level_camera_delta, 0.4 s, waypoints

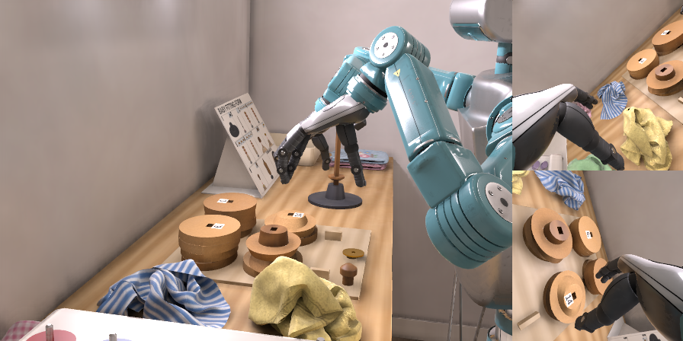R 119 321 1348, 10 92 38, -98 15 -10, 80, tips 15 -1 124, 21 94 126, 4 94 125. L 112 237 939, 0 100 0, 98 0 -22, 96, tips 15 12 123, 21 -106 124, 4 -106 125. Base. Camera 1289, 1 24 97, 100 -2 0

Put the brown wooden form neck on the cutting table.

R441540380465536517501t500501500i500500500 L500500500500500500500 B500500500
